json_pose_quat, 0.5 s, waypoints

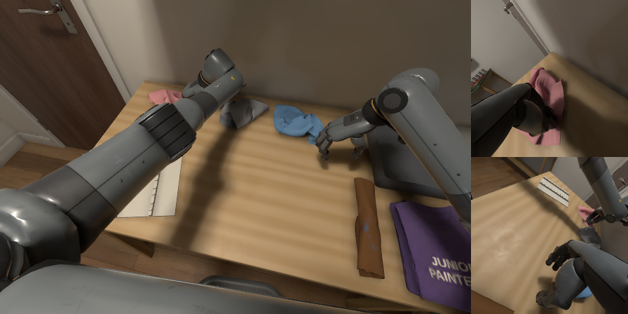R 502 -225 101, -3 -26 -97, 14 96 -26, 53, tips 17 12 124, 27 81 125, 6 81 125, -16 81 121. L 721 234 17, -1 -4 -100, -9 -100 4, 0, tips 16 -42 124, 24 -50 125, 6 -48 125, -13 -48 121. Base. Head 8 55. Camera 122 10 580, 57 8 -82, 14 -99 0
{"right": {"position": [0.502, -0.225, 0.101], "rotation": [0.004, -0.072, -0.989, 0.131], "gripper": 0.053, "thumb": [0.017, 0.012, 0.124], "index": [0.027, 0.081, 0.125], "middle": [0.006, 0.081, 0.125], "ring": [-0.016, 0.081, 0.121]}, "left": {"position": [0.721, 0.234, 0.017], "rotation": [0.022, 0.999, -0.045, -0.003], "gripper": 0.000, "thumb": [0.016, -0.042, 0.124], "index": [0.024, -0.050, 0.125], "middle": [0.006, -0.048, 0.125], "ring": [-0.013, -0.048, 0.121]}, "base": [0.000, 0.000, 0.000], "head": [0.139, 0.961]}

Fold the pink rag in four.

{"right": {"index": [0.027, 0.082, 0.125], "middle": [0.006, 0.082, 0.124]}, "left": {"position": [0.718, 0.237, 0.041], "rotation": [0.019, 0.999, -0.045, -0.002], "thumb": [0.018, -0.057, 0.118], "index": [0.023, -0.041, 0.121], "middle": [0.006, -0.043, 0.122], "ring": [-0.012, -0.048, 0.121]}}
